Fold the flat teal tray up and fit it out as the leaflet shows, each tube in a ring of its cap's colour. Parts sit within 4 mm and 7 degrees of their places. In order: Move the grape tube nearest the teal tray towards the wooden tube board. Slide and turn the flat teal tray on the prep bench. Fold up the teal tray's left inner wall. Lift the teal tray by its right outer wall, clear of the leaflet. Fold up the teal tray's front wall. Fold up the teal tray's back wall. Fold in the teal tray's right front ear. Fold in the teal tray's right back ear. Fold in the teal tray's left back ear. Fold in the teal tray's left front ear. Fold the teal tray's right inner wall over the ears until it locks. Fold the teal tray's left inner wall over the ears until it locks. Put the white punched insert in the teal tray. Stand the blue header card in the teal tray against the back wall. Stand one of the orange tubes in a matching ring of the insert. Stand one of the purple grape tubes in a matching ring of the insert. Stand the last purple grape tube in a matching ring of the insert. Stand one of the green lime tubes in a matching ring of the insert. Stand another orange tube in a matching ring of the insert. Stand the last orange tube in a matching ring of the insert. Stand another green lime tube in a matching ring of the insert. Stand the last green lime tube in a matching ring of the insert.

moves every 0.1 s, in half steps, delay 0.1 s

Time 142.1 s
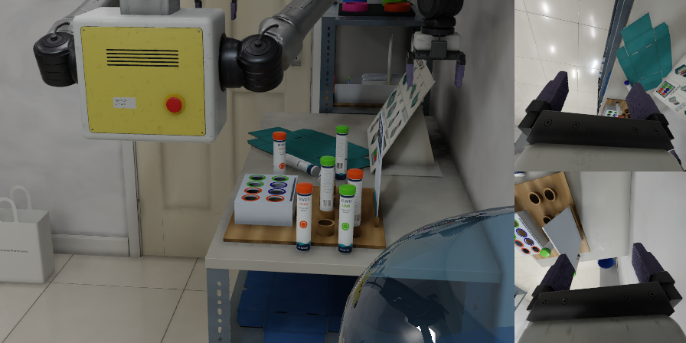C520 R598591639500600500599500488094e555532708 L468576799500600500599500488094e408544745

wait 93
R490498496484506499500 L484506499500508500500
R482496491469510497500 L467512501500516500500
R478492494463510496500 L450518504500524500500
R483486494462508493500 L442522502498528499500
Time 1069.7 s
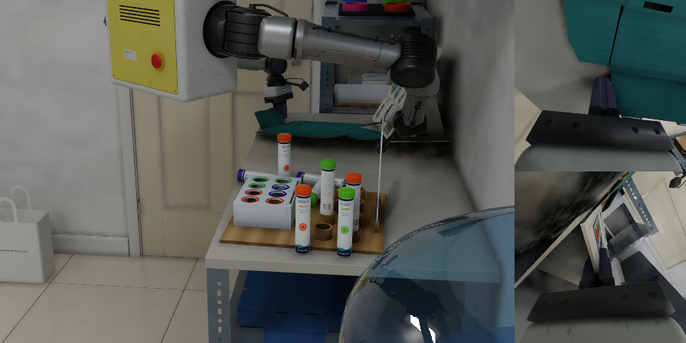C520 R602643754499523597413452511003e588579648 L520665840514598489437500422000e439602817

R511500502497506498500 L497500498
R512500503 L494500494500498500500
L494500491
L494500491500496500500
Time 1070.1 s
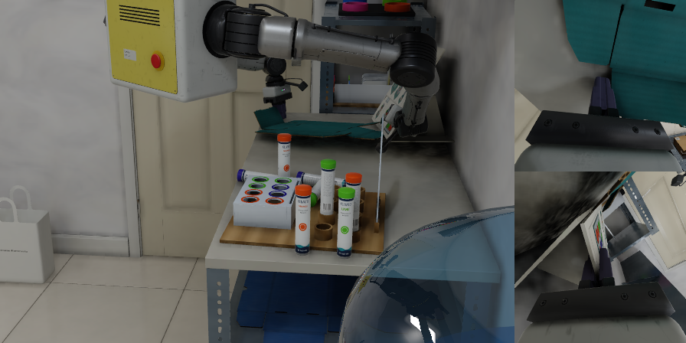C520 R602643754499523597413451511003e588579649 L519665839514598489438500421000e437602818

R512500500 L494500491
L494500491500498500500
L495500490500498500500
L495500490500496500500
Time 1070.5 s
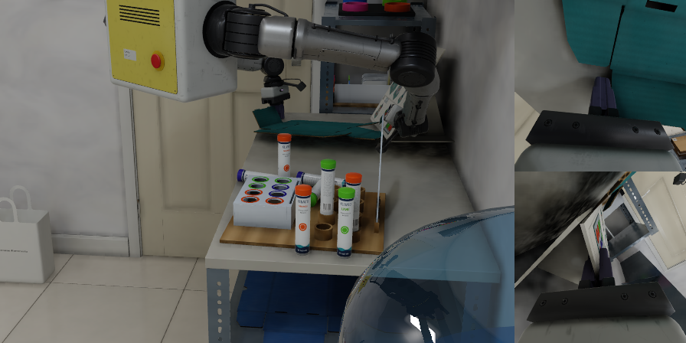C520 R602643754499523597413451510003e588579649 L517665837514598490440500420000e434603818

L492500490500496500500
L493498493
L494498491500498500500
L496500491500496500500
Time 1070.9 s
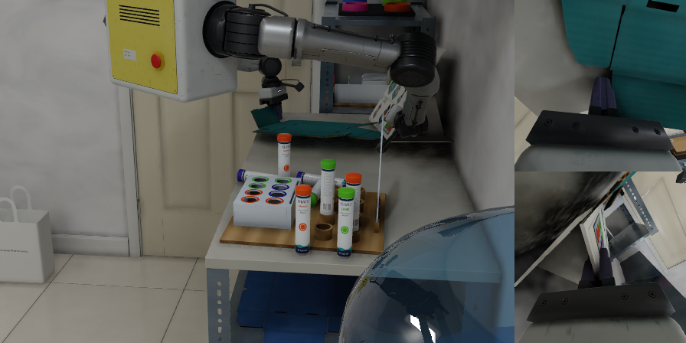C520 R602643754498523597413451510004e588579649 L515665835514599490442500419000e432603819

L495500490
L494500491500498500500
L494500491500496500500
L494500491
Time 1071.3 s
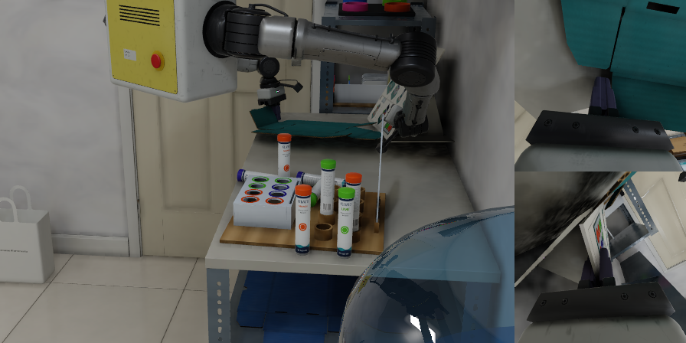C520 R602643754498523597413451510004e588579649 L514665833514599490444500417000e429603819

L495500490500498500500
L495500490500496500500
L494500491e488494504
L495498492501498498500
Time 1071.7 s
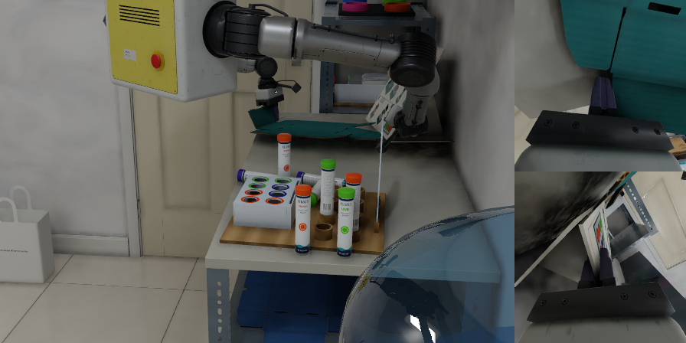C520 R602643754498523597413451510005e588579649 L512666831514599491446500416000e427603819

L495498492501496498500
L495500490
L495500490500498500500
L495500490500498500500
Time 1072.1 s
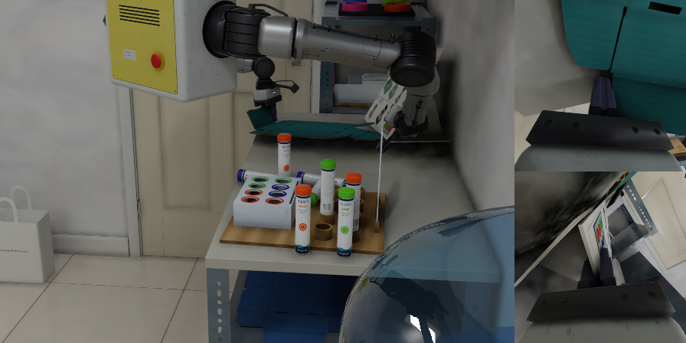C520 R602643754498523597413452510005e588579649 L510665829515599491448500415000e425603820

L494500491500496500500
L495500492
L496498491500496500500
L496498491
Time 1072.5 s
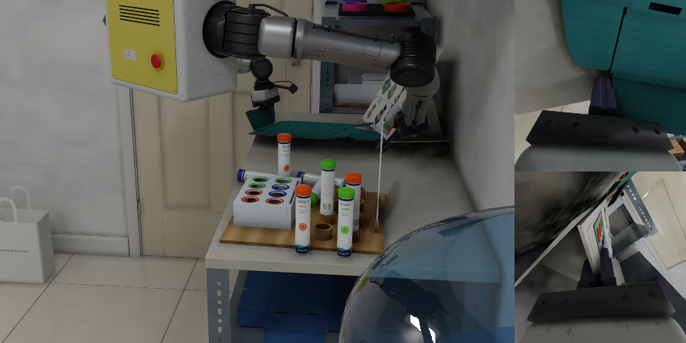C520 R602643754498523597413452510006e588579649 L509665828515599491450500413000e423603820

L495500490500498500500
L495500490500498500500
L495500490500496500500
L496500491501496498500
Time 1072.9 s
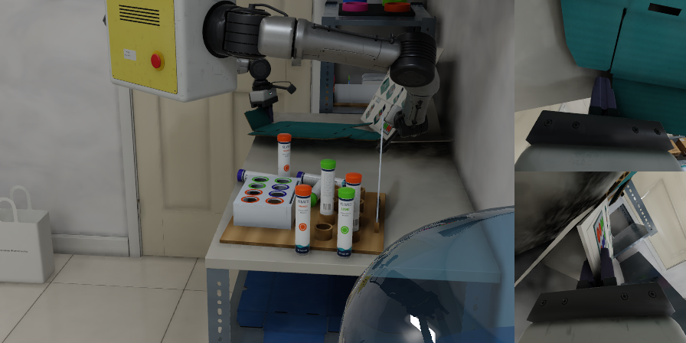C520 R602643754498523597413452510007e588579649 L507665825515599492452500412000e421604820

L496500491
L495500490500498500500
L495500490500496500500
L495500490
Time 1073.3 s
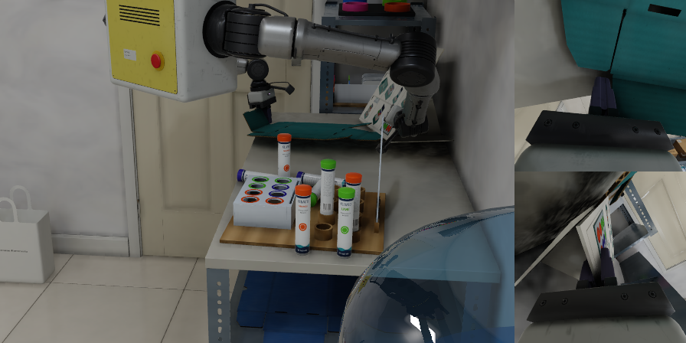C520 R602643754498523597413452510007e588579649 L506665823515599492454500411000e419604820

L496498491500496500500
L496498491
L496500491
L496500491501498498500
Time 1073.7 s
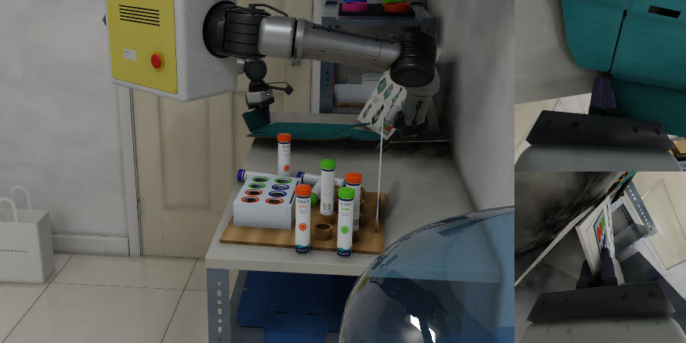C520 R602643754498523597413452510008e588579649 L505665821515599492455500411000e418604820

L497500493
L499500497500498500500
hold
hold
